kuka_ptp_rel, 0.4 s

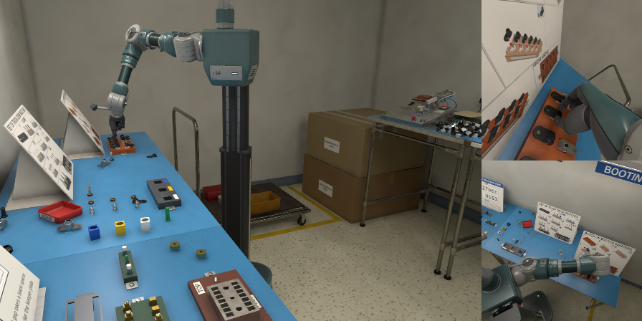R joints 69 119 -132 105 -133 61 -25, -13 -614 949, -2 -3 -100, -78 -63 4, 3, tips 15 35 124, 15 61 125, 7 45 63, -10 43 56, -22 42 50. Torso joints 880. Base. Camera 1518 475 1389, -92 -26 -30, -27 96 1

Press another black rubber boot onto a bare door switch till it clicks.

GRIP(16.1)
SET_thumb({thumb_x -0.3, thumb_y -10.8, thumb_z 0.1})
SET_index({index_x -1.0, index_y 7.7, index_z 0.1})
SET_middle({middle_x 0.0, middle_y -1.0, middle_z 5.0})
SET_ring({ring_x 0.1, ring_y -2.2, ring_z 4.1})
SET_little({little_x -0.4, little_y -1.0, little_z 3.1})
